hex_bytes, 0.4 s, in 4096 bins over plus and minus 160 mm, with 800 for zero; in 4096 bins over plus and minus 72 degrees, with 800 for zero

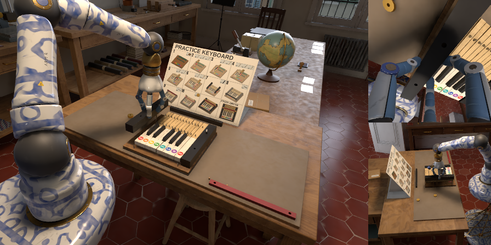R -106 471 794, -5 100 -3, 88 3 -47, 45, tips 0 -25 148, 28 17 146, -28 18 147. Base. Camera 585, 3 55 84, 100 -5 0

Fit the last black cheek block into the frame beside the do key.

8007FF882800800800C99800800800800800800800800800800800800
